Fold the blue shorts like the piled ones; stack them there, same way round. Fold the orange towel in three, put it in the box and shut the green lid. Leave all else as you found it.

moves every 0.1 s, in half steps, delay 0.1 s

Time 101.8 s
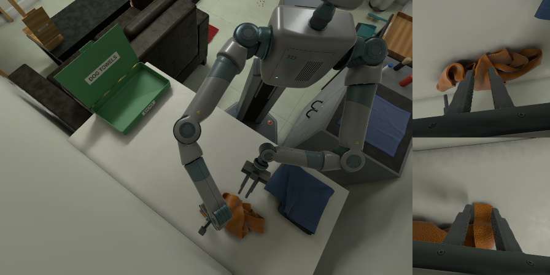C570 R506769243480598497437490577039e487677321 L553763266469570436587494452029e659707303

L494506488504488508500
hold
R502498501
hold
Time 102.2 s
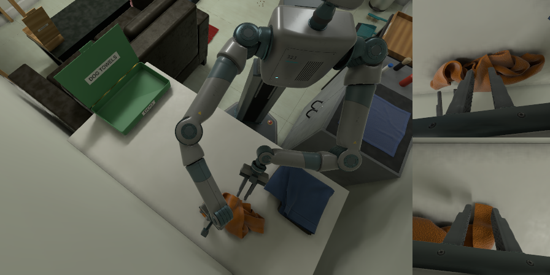C570 R506770243479598497432487572039e488678320 L552765264470571436591500458029e656708304

hold
hold
R502514504 L498522499e492492497
R499530504 L494542495e484486495
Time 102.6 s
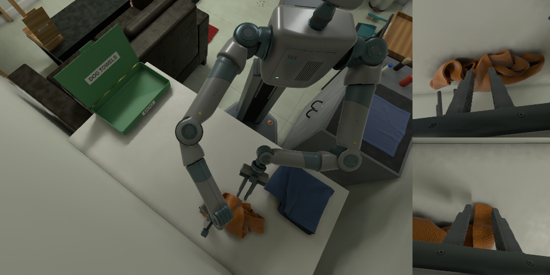C570 R506770243479598497432487572039e488678320 L552765264470571436591500458029e656708304

R499538504 L490546484e478488495
R499532502 L486534476e478492498
R500522503 L487520469
R502514504 L488508467
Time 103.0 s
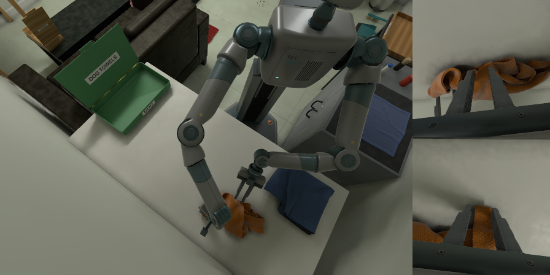C570 R506776243479598497432487572039e490681320 L550772261470571436591500458029e653707303

R502508504 L493502477
R503502502 L496498489
hold
hold
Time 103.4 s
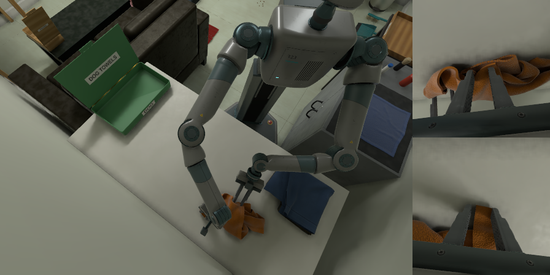C570 R506778243479598497432487572039e490682320 L548773257470571436591500458029e651706303

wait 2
R499498504500500500497 L502500501500500500497
R497498508 L500500503
R495498509500500500497 L499502504500500500497
R494498511
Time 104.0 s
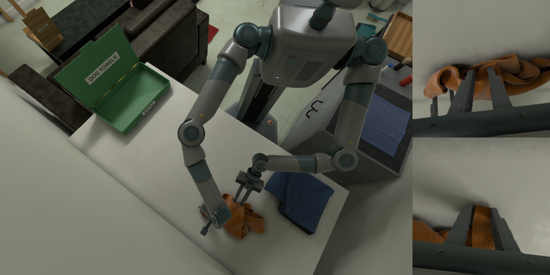C570 R506778243479598497432487572036e490682320 L548773257470571436591500458026e651706303

R494498511500500500497 L499502504499500502497
R494498511
R495498509500500500497 L499502504500500500497
L500500503
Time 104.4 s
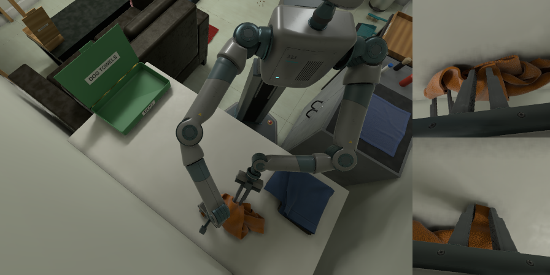C570 R504778245479598497432487572030e488682321 L547774258470570436591500458020e651707304

R498498503500500500497 L500498503500500500497
L502498501
R502498501500500500497 L502498501500500500497
hold
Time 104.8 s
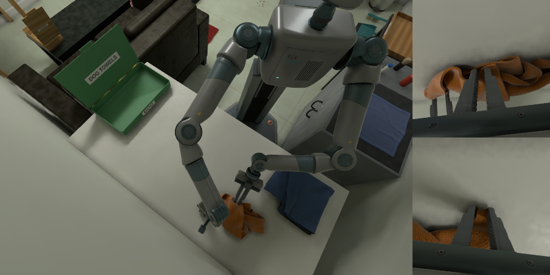C570 R504778245479598498432487572024e488681321 L547774258470570436591500458014e650707304

R503498502500500500497 L502498501500500500497
hold
R502498501500500500497 L502498501500500500497
hold
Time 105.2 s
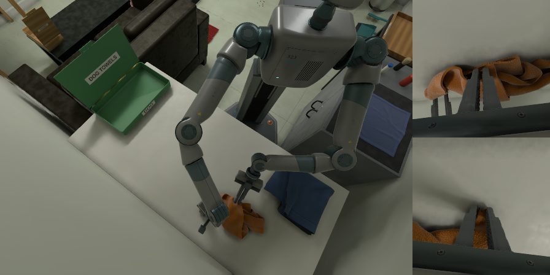C570 R504778245479598498432487572019e488681321 L547774258470571436591500458007e650707304

R502500501498500499497
hold
R502500504499500502497
L502498501499500502508
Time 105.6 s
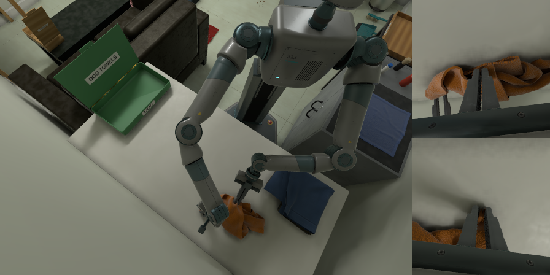C570 R504778245480598498432487572013e488681321 L547774258470571436591500458004e650707304

R503500502500500500497
hold
R502500501
hold
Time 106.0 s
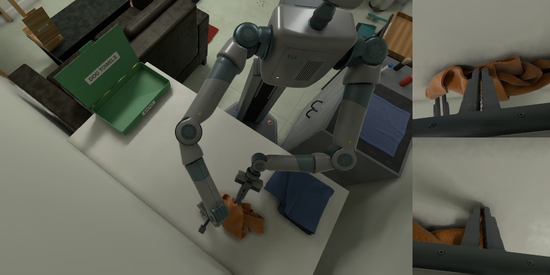C570 R504778245479598498432487572007e488681321 L547774258470570435591500458004e650707304

L502498501500500500490
hold
hold
hold
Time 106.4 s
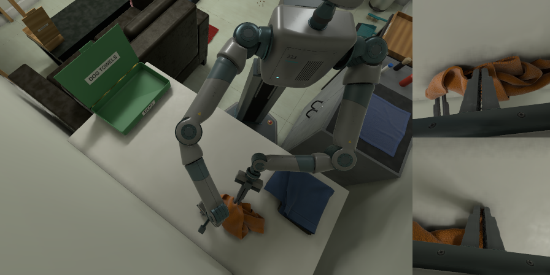C570 R504778245479598498432487572007e488681321 L547774258470570435591500458004e650707304

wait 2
R501484506497504498500 L503484502502506497500
R500468510494510495500 L505468504505512491500
R499448517490516490500 L509450505505520484500
R500436523487520487500 L511438506506526479500
R498428524488522486500 L512434504507530478500e510414462
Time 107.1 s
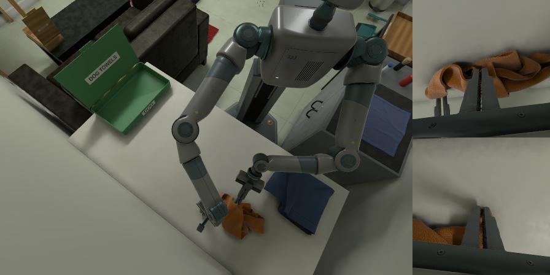C570 R504774246482598496435491576006e483679323 L548770258470573438588497453004e651703302

R498428524488524486500 L512434504509530476500
R498432524488524486500 L514438501509530476500
R499438527490524487500 L516442502509532476500
R499440527492524491495 L514446501505534478500
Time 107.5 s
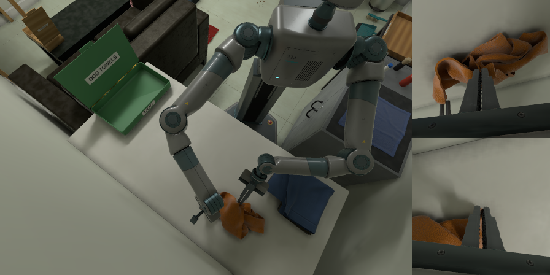C570 R503763250489599491445501584006e473674330 L549760258470579446578488439004e653689296

R498442529495526493500 L514446501502536478500
R498444529495526496500 L514448501501536480500
R498446532497526498500 L514448501501538480500
R497448533497526498500 L514450501499538482500
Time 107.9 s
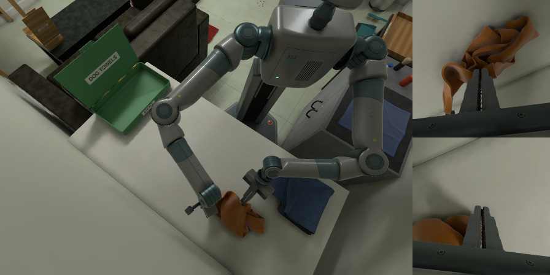C570 R502753254492599488458508590004e467670336 L551751258471584454563480425004e655677293

R498448532497526498500 L513452500499538482500
R497450533497526498500 L516452500499538482500
R498450532497526498500 L514452498501538480500
R497452533498526496500 L516454500501538480500
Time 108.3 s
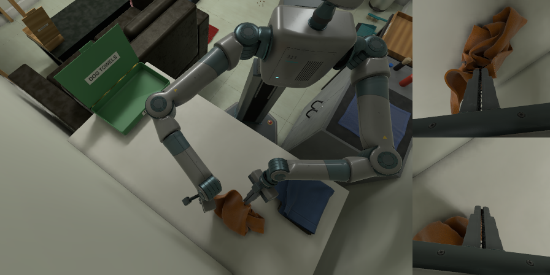C570 R501745259491599487472510595004e462667340 L553744257471587460543474413004e657668291

R498452534498526496500 L516456500502536481500
R498454534498526496500e483478518 L517458498501536480500e496450499
R498456534497526498500 L515460497501536480500e496454499
R498458534497526498500 L515460497499538482500
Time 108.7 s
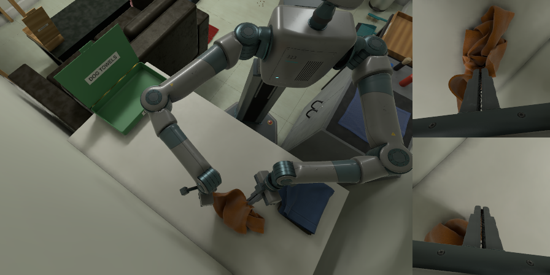C570 R501738265491599487486512598004e459663344 L556737257473590466521471406003e657659290

R500460536497526498500 L517462498499538482500
R501462537497526498500 L518464497499538482500
R501464537497526498500 L519466495501538480500
R500466538497526498500 L519470495501538480500
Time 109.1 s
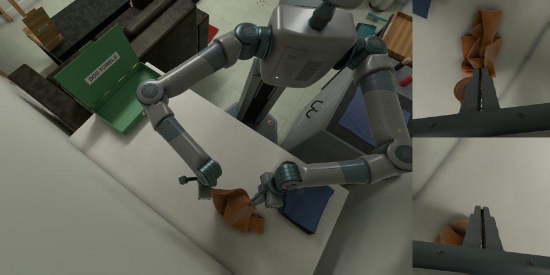C570 R500731270491599486501514599004e455660348 L558730256476593472497470405003e657652290

R500468538498526496500 L518472494501536480500
R500472536498524496500 L518474497499534482500
R499478533498522499500 L517478495500532484500
R500482528498518499500 L515482497500526487500
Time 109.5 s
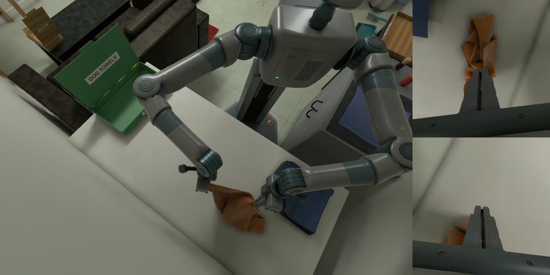C570 R500726276491599486516516598004e453659352 L561726255481595476474472408003e655648290

R503486522498514499500 L512486497500520490500
R502490514498510499500
L504496501500506497500
hold
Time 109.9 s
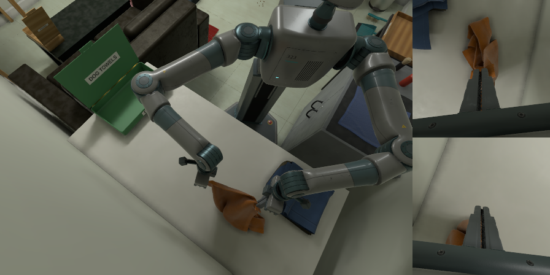C570 R500724280490598486524516596004e451658354 L563724254485596479461474412003e655646291

hold
L503498502
hold
hold
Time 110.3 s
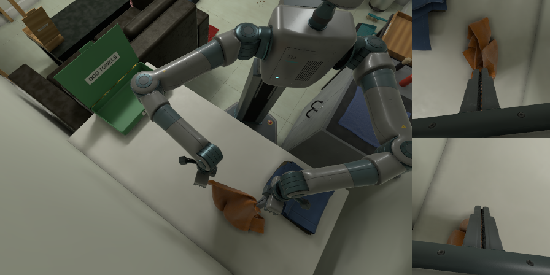C570 R500724280490598486525517595004e451658354 L563724254485597479460474412003e655646291

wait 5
R500480503497502500500 L502480501497500500500
R499462504494504501500 L502462501
R496438505490506500500 L500438503494500501500
R494424508487508500500 L501422506493498499500
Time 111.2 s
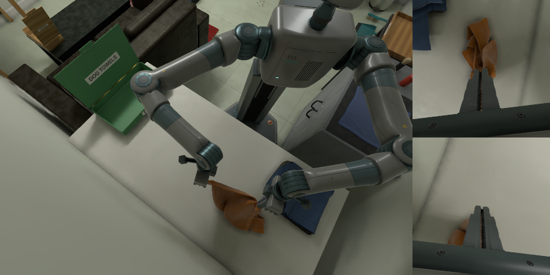C570 R499722280490598484525518595004e451657355 L563722254485596478460473412003e655645291

R493414509486510502500 L499414504490498500500
R493410509486510502500 L499412504490498500500
R491410511486510502500e489468520 L498410506492498501500
R491410511484508500500e490468523 L498410506492498501500
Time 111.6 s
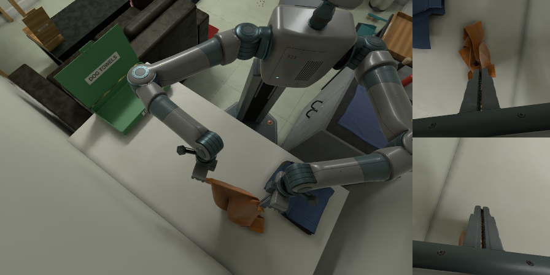C570 R498709281488597478530525592004e449653358 L562709254485595473461469413003e655637292

R490412513484508500500e490466525 L497412508492498501500
R490412513483508502500 L498412509490498500500e495448516
R489410514485508503500 L495410509489498501500
R490410515485506503500 L495410509488498503500
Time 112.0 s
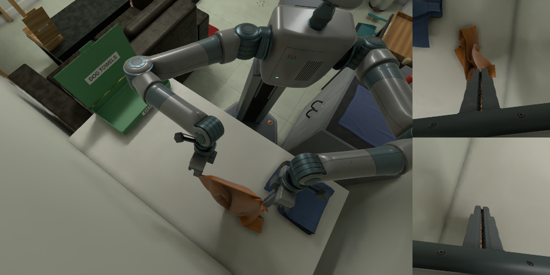C570 R496695282487594470534533588004e447647363 L561695255485594469463465414003e655628294

R490410515485504503500 L494412511486498504500
R489410517485502506500 L496412512485498506500
R488412518484502508500 L494412513485500506500
R488412518484502508500 L495412516484500508500
